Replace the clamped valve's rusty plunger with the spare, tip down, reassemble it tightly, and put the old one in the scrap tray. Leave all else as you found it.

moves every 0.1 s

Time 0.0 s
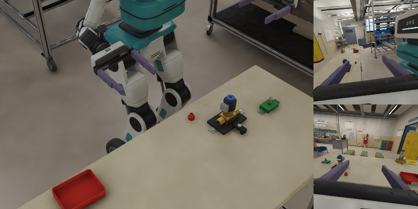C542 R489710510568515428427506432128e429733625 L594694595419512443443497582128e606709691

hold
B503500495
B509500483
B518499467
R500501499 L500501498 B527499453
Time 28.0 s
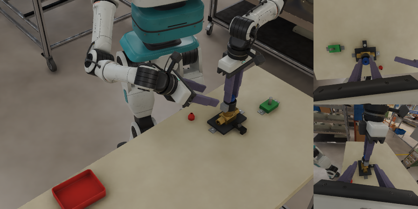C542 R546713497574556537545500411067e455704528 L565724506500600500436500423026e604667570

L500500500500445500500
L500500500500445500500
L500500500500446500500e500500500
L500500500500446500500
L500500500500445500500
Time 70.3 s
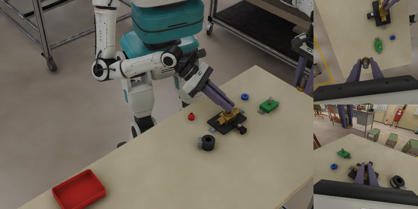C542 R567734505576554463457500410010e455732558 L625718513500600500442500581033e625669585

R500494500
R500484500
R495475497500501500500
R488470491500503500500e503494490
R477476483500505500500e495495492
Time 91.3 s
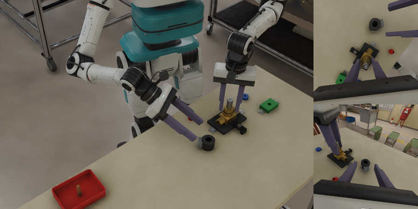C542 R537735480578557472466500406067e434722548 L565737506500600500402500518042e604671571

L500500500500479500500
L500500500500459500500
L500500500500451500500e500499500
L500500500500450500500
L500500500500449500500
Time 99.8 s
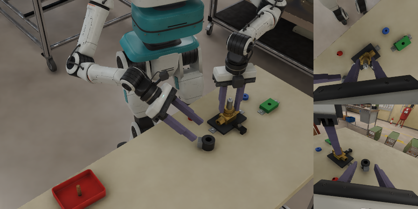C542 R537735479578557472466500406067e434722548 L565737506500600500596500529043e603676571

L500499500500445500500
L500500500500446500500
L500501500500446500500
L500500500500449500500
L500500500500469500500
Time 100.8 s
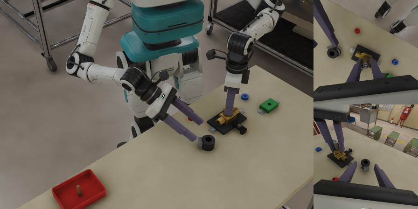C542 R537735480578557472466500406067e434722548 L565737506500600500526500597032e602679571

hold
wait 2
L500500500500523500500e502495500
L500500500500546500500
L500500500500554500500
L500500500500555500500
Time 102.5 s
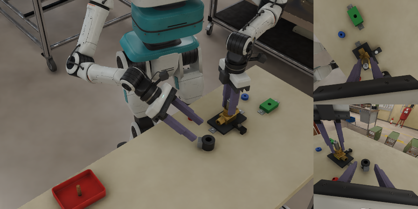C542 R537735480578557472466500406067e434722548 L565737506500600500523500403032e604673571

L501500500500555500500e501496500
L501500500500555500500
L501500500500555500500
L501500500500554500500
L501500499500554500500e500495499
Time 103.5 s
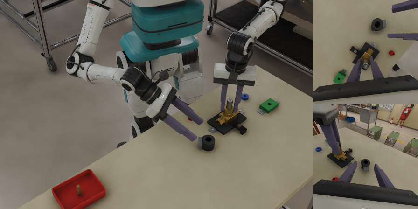C542 R537735480578557472466500406067e434722548 L565737507500600500401500514032e604671571

hold
hold
hold
hold
hold
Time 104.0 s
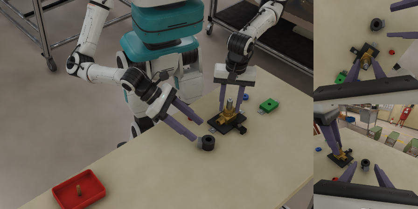C542 R537735479578557472466500406067e434722548 L565737506500600500401500515042e604671571

L500500500500496500500
L500500500500477500500e500499500
L500500500500456500500
L500500500500447500500
L500500500500446500500e500501500
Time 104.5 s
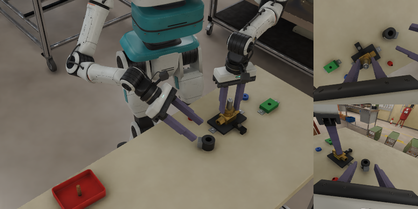C542 R537735480578557472466500406067e434721549 L565737506500600500408500461042e604672571

L500500500500446500500
L500500500500445500500
L500500500500445500500e501501501
L500501501501446500500
L500500501501446500500
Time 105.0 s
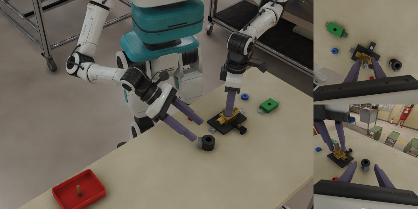C542 R537735480578557472466500406067e434722548 L565737506500600500488500401042e604673571

L499500500500445500500
L500500500500445500500e500501500
L500500500500446500500
L500500500500446500500
L500500500500445500500
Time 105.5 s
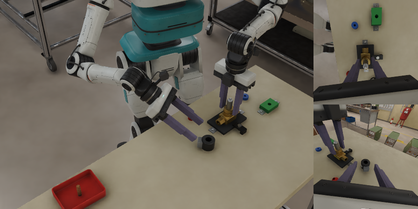C542 R537735480578557472466500406067e434722548 L565737506500600500580500440042e604674571

L500500500500445500500e499500499
L500500500501446500500
L500500500501446500500
L500500500500445500500
L500500500500445500500
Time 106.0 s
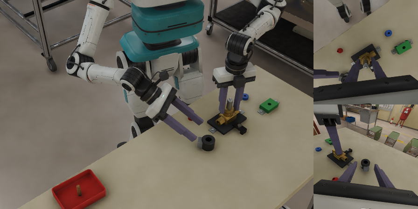C542 R537735479578557472466500406067e434722548 L565737506500600500592500539042e603676571

L500500500500446500500
L500500500500446500500e500502501
L500500500500446500500
L500500500500445500500
L499501500500449500500
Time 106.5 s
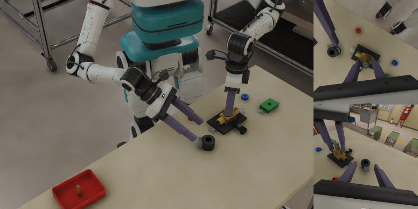C542 R537735480578557472466500406067e434721548 L565737506500600500512500599042e602679571

L500500500500469500500
hold
L501500500499499500500
L500500500500500500480
L500500500500500500500
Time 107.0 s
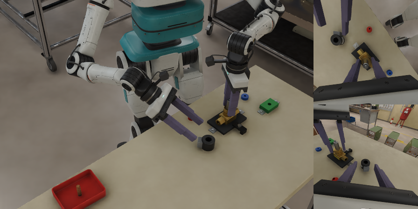C542 R537735480578557472466500406067e434721549 L565737506500600500484500599042e602680571

hold
hold
hold
hold
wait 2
L500500500500523500500e502494499
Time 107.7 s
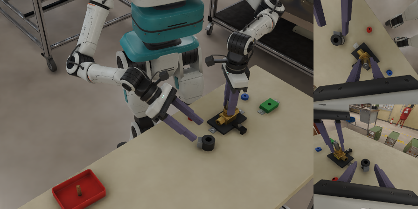C542 R537735480578557472466500406067e434721549 L565737506500600500489500599033e602680571

L500500500500547500500
L500500500500554500500
L500500500500554500500
L500500500500554500500
L500500500500555500500e502495501
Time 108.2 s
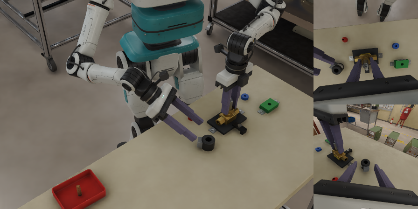C542 R537735480578557472466500406067e434722548 L565737506500600500580500561033e603677571

L500500500500555500500
L500500500500554500500
L500500500500554500500e502496501
L500500500500555500500
L500500500500555500500
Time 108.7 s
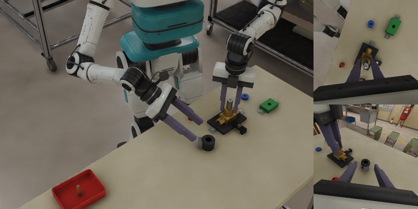C542 R537735480578557472466500406067e434722548 L565737506500600500592500461033e603675571

L500500500500555500500e502495501
L500500500500554500500
L500500500500554500500
L500500500500555500500
L501500500500553500500
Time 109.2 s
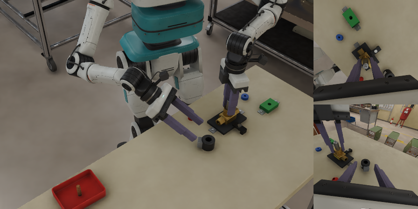C542 R537735480578557472466500406067e434722548 L565737506500600500513500401033e603673571

L501500500500543500500e502497501
L501500500500533500500
L500500500500528500500
L500500500500527500500
L500500500500528500500
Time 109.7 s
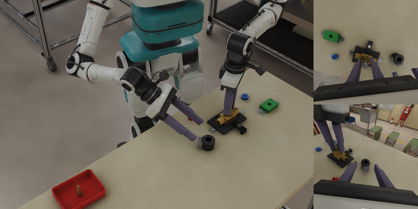C542 R537735480578557472466500406067e434722548 L565737506500600500459500409033e604673571

L501500500500528500500e501497500
L501500500500528500500
L500500500500527500500
L500500500500517500500
L499500501
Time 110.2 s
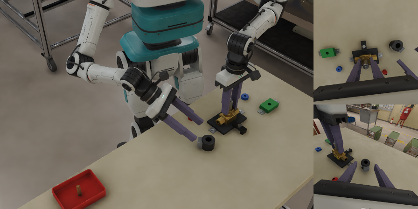C542 R537735480578557472466500406067e434722548 L565737506500600500424500435032e604672571

hold
hold
L499500501500503500514
hold
hold
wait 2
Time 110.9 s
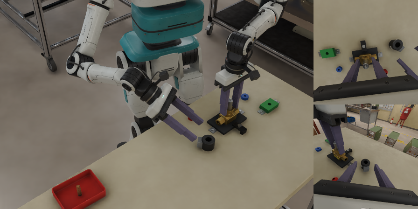C542 R537735480578557472466500406067e434722548 L565737506500600500423500436046e604672571

L500500500
R504505498 L500495500
R511513496 L500485500
R518518494500500500497 L500473500
R521519493500500500497 L501462500
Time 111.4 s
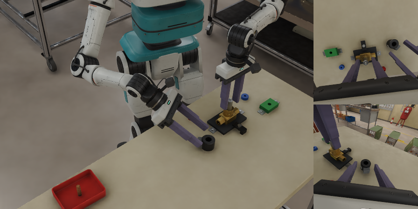C542 R543741477578557472466500406067e438723548 L565729506500600499422500437046e604669571

R519517493500500500497 L505461507501494500500e506479502
R515514495 L512468518501483500500e518483509
R511508496e510504499 L519480529500469501500e531492518
Re505505500 L524492537500456501500
L527501541501448500500
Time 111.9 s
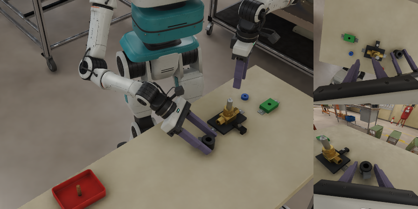C542 R549746475578557472466500406064e445724547 L574716520500600499466499406046e617663578

L527504542501446500500
L525514539501446501500
L522525532501446501500
L515535522502446501500e516517521
L507540511502447500500e506517510
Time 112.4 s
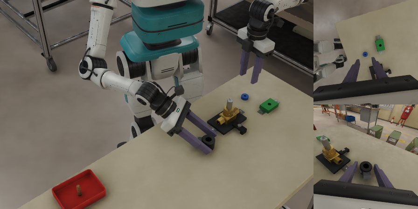C542 R549746475578557472466500406064e445724547 L585728537500600499564499423046e633670594

L502536503501453500500e501516504
L500526500501463500500
L500515500500477500500
L499506501500490500500
hold
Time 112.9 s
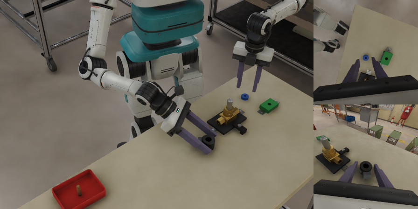C542 R549746475578557472466500406064e445724547 L585739537500600500592500462046e633676595

hold
hold
R500500500500500500468
hold
hold
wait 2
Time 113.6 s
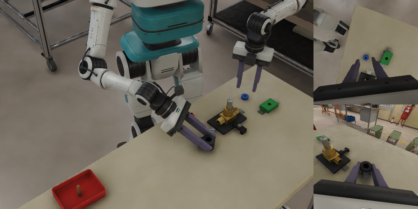C542 R549746475578557472466500406042e445724547 L585738537500600500592500461046e633676595

hold
R500494500 L500504499
R500483500 L501512499
R501467500 L500518500500500500496
R501454501499499499500 L500519500
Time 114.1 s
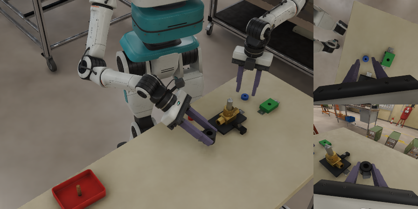C542 R549736476578557472466500406042e445722545 L585744537500600500592500461046e632678595

R504451507499495499500 L500517500500500500494
R510455515500489500500 L500515500
R515466522500484500500 L500510501
R517479525500481500500 L500504500
R516488527500481500500
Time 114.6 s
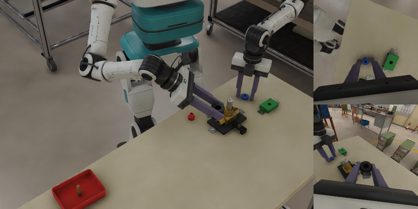C542 R555718486582557493492500400042e449714536 L586750537500600500592500461040e632681596

R516491526500481499500 L500500500
R516492526500481499500e520494493
R516492527500481500500
R515491527500482500500
R514491526500482500500
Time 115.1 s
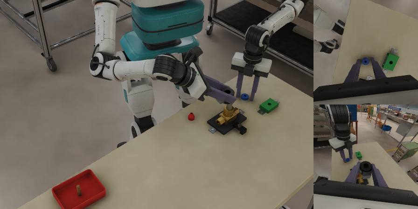C542 R564714501580556523527500404042e459709531 L586750537500600500592500461040e632681596

R513496523500483500500
R511504520500486500500
R507512513500491500500
R502518506500496500500
R500519501
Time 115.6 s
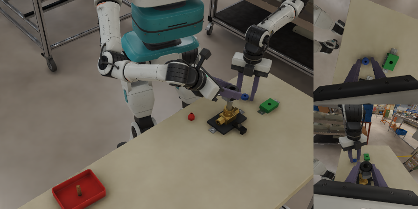C542 R568719508574556537545500411042e466707530 L586750537500600500592500461040e632681596

R499517499
R500516499
R500519500
R500518500
R500514500
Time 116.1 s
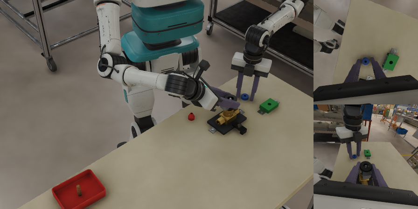C542 R568729508574556537545500411042e465711532 L586750537500600500592500461040e632681596

R500508500
R500503500
hold
hold
R500501500500500500521 L500500500500500500476
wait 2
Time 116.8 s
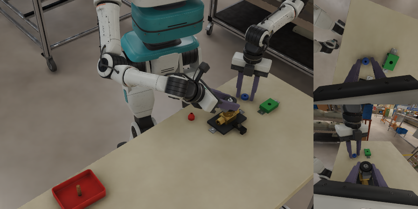C542 R568730508574556537545500411053e465711533 L586750537500600500592500461040e632681596

hold
hold
hold
R495496498 L500496500
R487490494 L500488500
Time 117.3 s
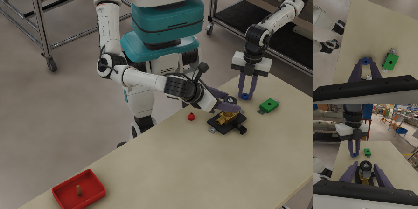C542 R566729507574556537545500411063e465711533 L586748537500600500592500461026e632681596

R478484489500502500500e487497497 L499480500500494500500
R468481485500505500500e478499499 L500474500500483500500
R465484484500510500500 L499470499500469500500
R470490487500515501500 L498466497500456500500e499486495
R475496490501517501500 L496465495501448500500e496484491
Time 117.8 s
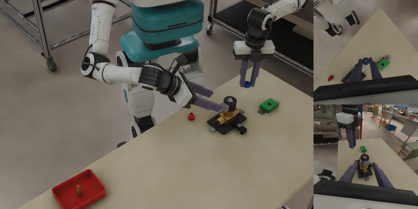C542 R550722500579557522527500404063e451712534 L585732536500600499599500516026e632675595

R477499491501518500500 L495465492501446500500e493484488
R478500491500518500500 L491469486500446500500
R477499491500518500500 L486476478500445500500
R476499491500518500500 L482483473500445500500
R476500491500518501500 L480489471500446500500
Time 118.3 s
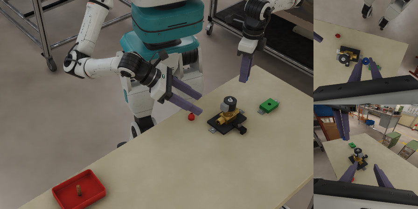C542 R537721495582557493492500400063e433716543 L578718525500600501536499593026e624668584

R476500491500518501500 L480492470499446500500e473491476
R476499491500517500500 L480495469499445500500
R476499491500517500500e484504517 L480497470499452500500
R476499491501518501500 L481499471499463499500
R476500492501518501500 L486503477499477499500
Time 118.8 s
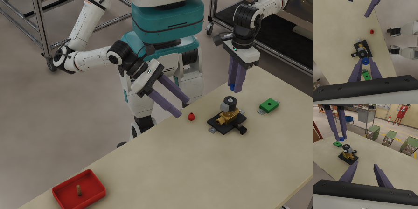C542 R524721490574558467459500409063e423718552 L567716509500600501452499588026e607664572

R476500492500517500500 L492509486499490500500
R480499493500514500500 L496511493
R486499495500510501500 L498511497499500500500
R492500497500506501500 L499510498
L500508499
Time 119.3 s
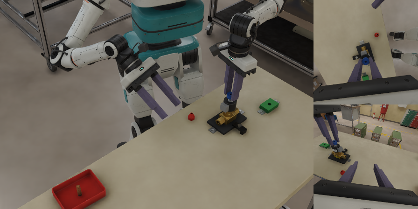C542 R515720487565559453441500419063e419719557 L565722506500600500448500586026e603667570

L500506500
L500505500
L500504500
hold
hold
L500501500500523500500
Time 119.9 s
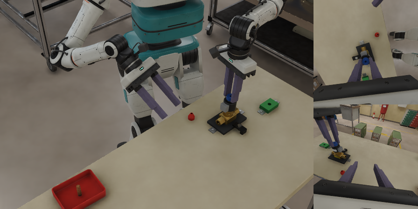C542 R516720487566559453441500419063e419719557 L565724506500600500448500586026e603668570

L500501500500547500500
L500501500500554500500e500496499
L500501500500554500500
L500501500500555500500
L500501500500555500500
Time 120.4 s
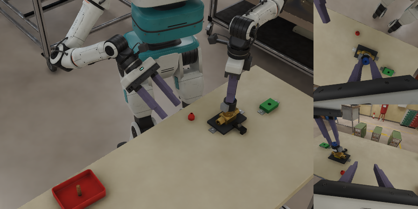C542 R516720487566559453441500419063e419719557 L565724506500600500542500591026e604667570

L500501500500554500500e500495499
L500501500500554500500
L500501500500555500500
L500501500500555500500
L500501500500555500500
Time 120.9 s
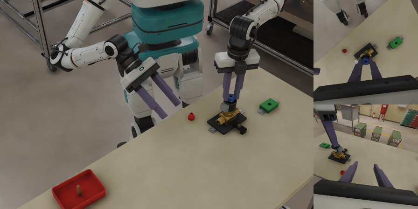C542 R516720487566559453441500419063e419719557 L565724506500600500600500509026e604666570

L500501500500554500500e501498501
L500501500500554500500
L500501500500555500500
L500501500500555500500
L500501500500554500500e501496500
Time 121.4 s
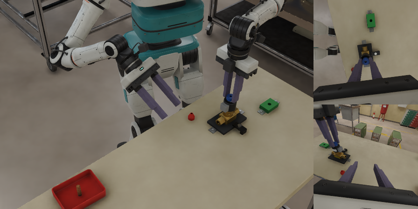C542 R516720487566559453441500419063e419719557 L565724506500600500557500418026e604665570

L500501500500554500500
L500501500500555500500
L500501500500555500500
L500501500500555500500
L500501500500554500500e501498500
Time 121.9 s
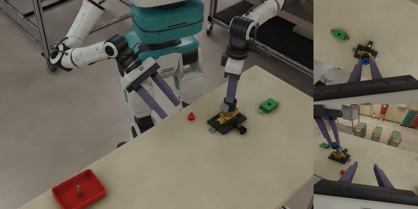C542 R516720487566559453441500419063e419719557 L565724506500600500458500409026e604665570

L500501500500554500500
L500501500500555500500
L500501500500555500500
L500501500500555500500e501499500
L500501500500551500500
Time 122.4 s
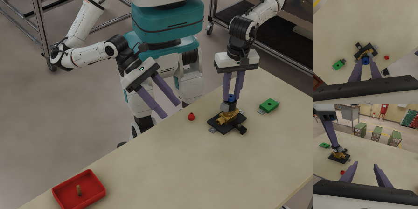C542 R516720487566559453441500419063e419719557 L565724506500600500402500481026e604664570

L500501500500531500500
L500500500500510500510
L500500500500502500509
hold
hold
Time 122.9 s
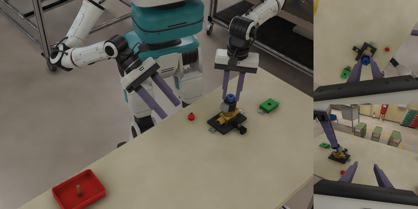C542 R516720487566559453441500419063e419719557 L565724506500600500402500520036e604664570

L500500500500496500500
L500499500500478500500
L500499500500459500500e501498500
L500500499500451500500
L501500499500449500500
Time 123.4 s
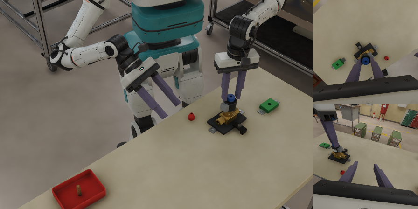C542 R516720487566559453441500419063e419718557 L565724506500600500405500468035e604664570

L500501500500449500500e501500500
L500500500500449500500
L500499500500449500500
L500500500500450500500
L500500500500450500500e501500500
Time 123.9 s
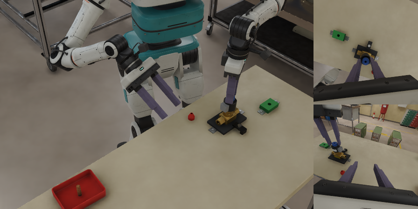C542 R516720487566559453441500419063e419719557 L565724506500600500473500404035e604665570

L500500500500449500500
L500500500500449500500
L500500500500450500500e500500500
L500500500500450500500
L500500500500449500500
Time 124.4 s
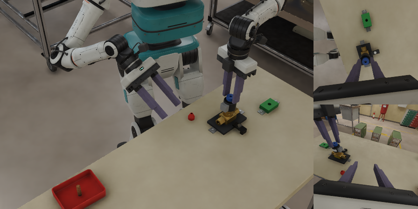C542 R516720487566559453441500419063e419719557 L565724506500600499564499424035e604665570

L500501500501449501500
L500501500500449501500e500499499
L500500500500450500500
L500499501500450500500
L500500501500449500500
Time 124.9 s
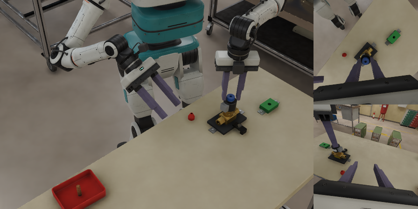C542 R516720487566559453441500419063e419719557 L565724506500600500599500510035e604666570

L500500500500449500500
L500500500500450500500e500499500
L500500500500450500500
L500500500500449500500
L500500500500449501500
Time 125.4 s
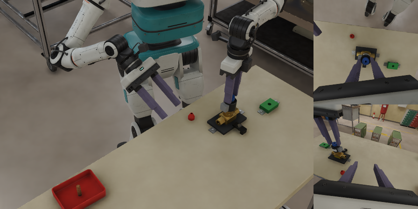C542 R516720487566559453441500419063e419719557 L565724506500600500547500588035e604667570

L500500500500449501500e500499499
L500500500500449500500
L500500500500450500500
L500500500500453500500
L500500500500471500500
